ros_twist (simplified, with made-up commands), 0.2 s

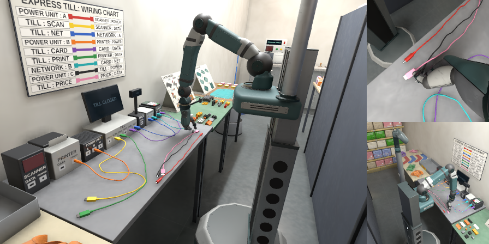R 395 -99 822, -11 -59 -80, 1 81 -59, 0, tips 51 44 116, 21 47 121, 5 37 70. Base. Camera 107 1126 1343, 24 -90 -36, -96 -28 5

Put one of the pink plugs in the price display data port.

twist: {linear: {x: 0.000, y: 0.000, z: 0.000}, angular: {x: 0.00, y: 0.00, z: 0.00}}
gripper: {position: 0.000}
thumb: {thumb_x: 0.000, thumb_y: 0.000, thumb_z: 0.000}
index: {index_x: 0.000, index_y: 0.000, index_z: 0.000}
middle: {middle_x: 0.000, middle_y: 0.000, middle_z: 0.000}
cmd_vel: {linear: {x: 0.000, y: 0.000}, angular: {z: 0.00}}
